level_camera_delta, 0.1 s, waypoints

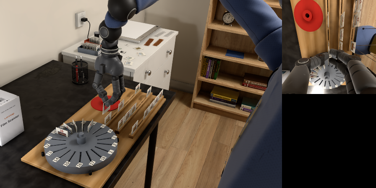R -85 564 933, -1 100 -3, 88 0 -47, 0, tips 0 -11 176, 15 9 177, -15 9 177. Camera 700, 3 50 87, 100 -7 0

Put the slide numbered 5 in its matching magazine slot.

R479509449499501501500t500510496i500493497m500493497
